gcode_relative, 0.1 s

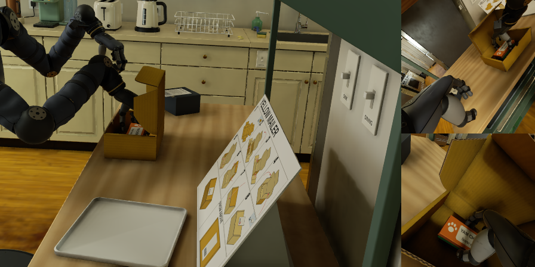R 562 4 913, 0 0 -100, 100 0 0, 59, tips 15 10 124, 24 83 125, 6 84 125, -10 41 64, -22 40 57. L 429 311 1024, 8 -3 -100, -94 34 -8, 29, tips 15 -25 124, 24 -68 125, 6 -69 125, -10 -40 66, -21 -39 60. Base. Camera 752 -1356 1425, 1 94 -35, 100 1 5

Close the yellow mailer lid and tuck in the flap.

T1 G91 G1 X-6.1 Y0.0 Z14.1 A0.0 B0.0 C0.0 S58.8
T2 G91 G1 X0.0 Y0.0 Z0.0 A0.0 B0.0 C0.0 S29.5
